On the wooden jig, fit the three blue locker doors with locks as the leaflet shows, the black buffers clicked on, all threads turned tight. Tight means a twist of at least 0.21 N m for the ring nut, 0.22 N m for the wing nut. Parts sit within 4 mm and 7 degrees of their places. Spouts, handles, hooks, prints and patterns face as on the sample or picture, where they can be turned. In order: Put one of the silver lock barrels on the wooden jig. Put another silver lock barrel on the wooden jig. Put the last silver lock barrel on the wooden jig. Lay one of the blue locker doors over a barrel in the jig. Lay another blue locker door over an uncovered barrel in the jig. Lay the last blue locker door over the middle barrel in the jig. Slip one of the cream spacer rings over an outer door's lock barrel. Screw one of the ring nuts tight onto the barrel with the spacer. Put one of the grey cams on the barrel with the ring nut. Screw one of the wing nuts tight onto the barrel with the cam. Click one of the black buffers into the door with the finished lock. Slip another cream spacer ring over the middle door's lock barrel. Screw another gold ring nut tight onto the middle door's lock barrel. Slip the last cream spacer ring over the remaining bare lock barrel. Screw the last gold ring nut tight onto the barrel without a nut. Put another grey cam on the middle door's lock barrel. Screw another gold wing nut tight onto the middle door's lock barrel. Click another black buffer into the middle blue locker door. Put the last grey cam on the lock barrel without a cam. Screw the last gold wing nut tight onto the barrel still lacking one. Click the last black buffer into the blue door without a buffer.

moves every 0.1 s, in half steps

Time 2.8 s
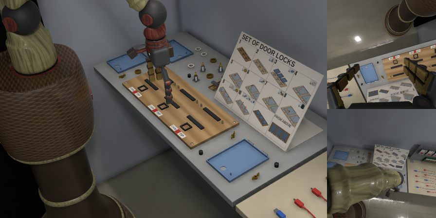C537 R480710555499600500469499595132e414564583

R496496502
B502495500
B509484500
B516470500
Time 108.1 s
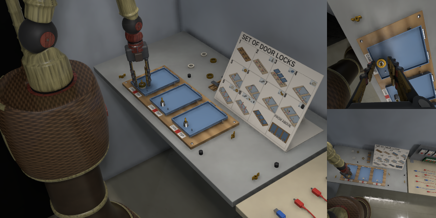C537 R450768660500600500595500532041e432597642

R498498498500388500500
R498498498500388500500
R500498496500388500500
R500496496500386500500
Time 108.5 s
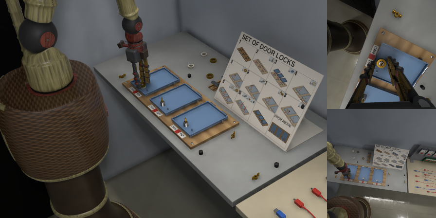C537 R450768660500600500542500591041e432597642

R500496498500386500500
R498496498500388500466
R498498498500388500500
R498498498500394500460
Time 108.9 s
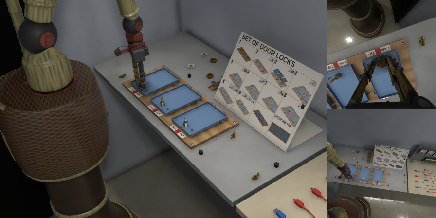C537 R450768660499600500463500593040e432597642

R500496498500432500500
R500496498500474498500
hold
hold
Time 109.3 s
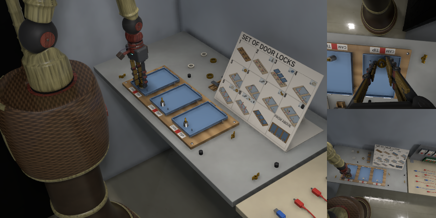C537 R450768660500600500436500577030e431598642

hold
R500496498500508500500
R500496498500540500500
R500496498502576500500
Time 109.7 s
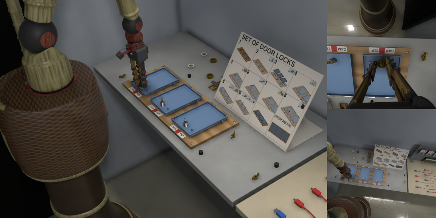C537 R450768660500600499446500584029e431598642

R498496498502596500500
R500496498500600500500
R500496498500600500500
R500496498502602500500
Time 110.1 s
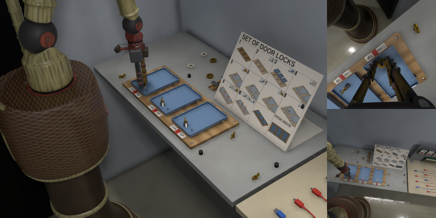C537 R450769660500600499513501599029e431598642

R500496498502602500500
R500496498500602500500
R502498498500602500500
R502498496500598500500
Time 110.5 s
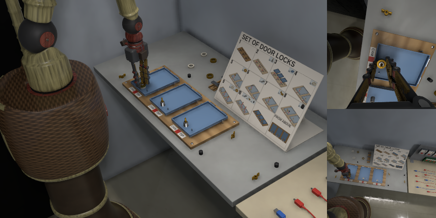C537 R450768661499600500574501568029e431598642

R502498494500568500500
hold
hold
hold
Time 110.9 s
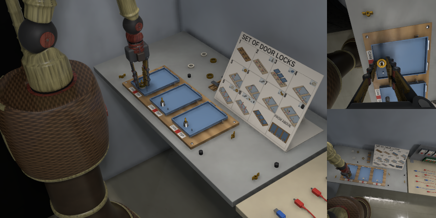C537 R450769660499600500590501544029e432598642

R500496498500502498510
hold
hold
hold
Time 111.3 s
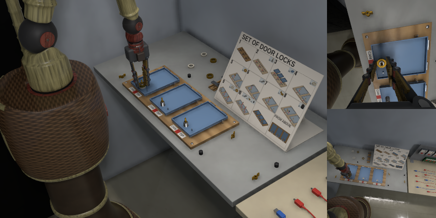C537 R450768660500600499590501543032e431598642

R498498498
hold
hold
hold
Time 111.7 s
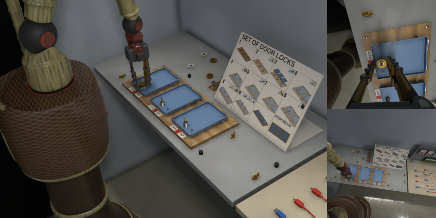C537 R450769660500600499590500543039e431598642

R500482496
R502466498500500500519
R514442499
R530428502500496500500
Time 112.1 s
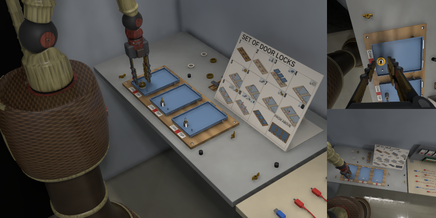C537 R451763660500600500590500543039e429593639

R565438507500486500500
R593462511500476500500
R611484514500460500500
R615494514500448500500
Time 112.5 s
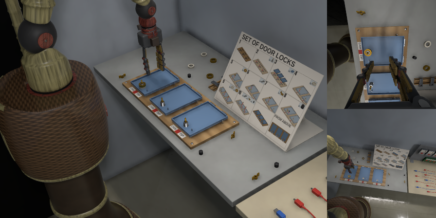C537 R468754663500600500581500558055e433590634

R615496514500440500500
R611494512500438498500
R611494512500436498500
R611496512500436498500
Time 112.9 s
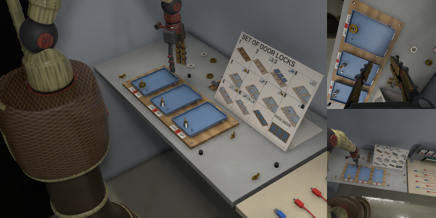C537 R493754666499600500548501587058e444597634

R613496514500436498500
R613496514500436498500
R613496514502436498500
R611496514502436498500
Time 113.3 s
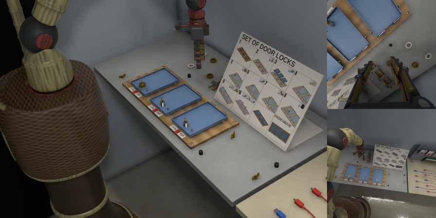C537 R517754670498600500504500600058e455607634

R611496512502436496500
R611498512500436496500
R611508512500440498500
R605524514502446498500
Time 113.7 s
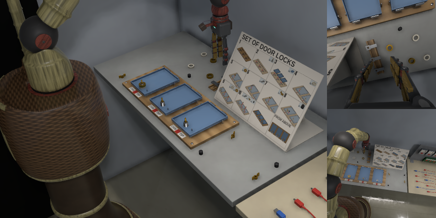C537 R541755673499600499459500591058e466621635

R583548510502460498500
R557564506502474498500
R528558502502486498500
R508538499
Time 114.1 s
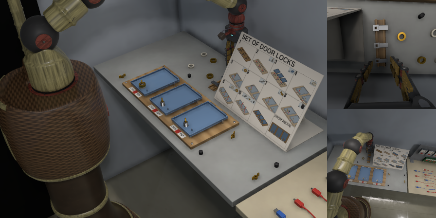C537 R555767675498600500440499580058e475640636

R500514500
R496502498
R498496498500500498500
hold
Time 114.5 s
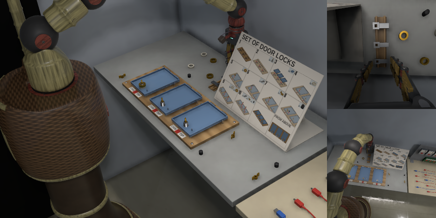C537 R555769675499600500440499580058e475642636

hold
R498506498500502500500
R498514498
R496518498
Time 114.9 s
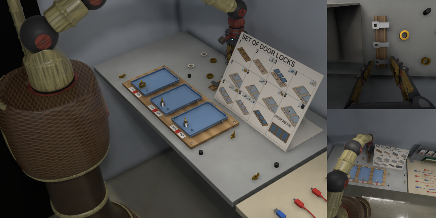C537 R555771675499600500441500580058e475643637

R498514498
R498510498
R498506496
hold
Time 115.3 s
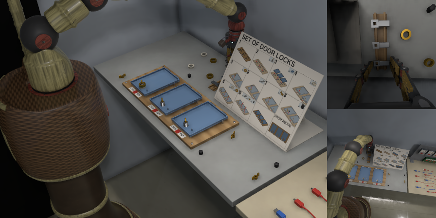C537 R555774675499600500441500580058e476646637

hold
R498494498500500498460
R498496498500500500460
R498496498500500500460
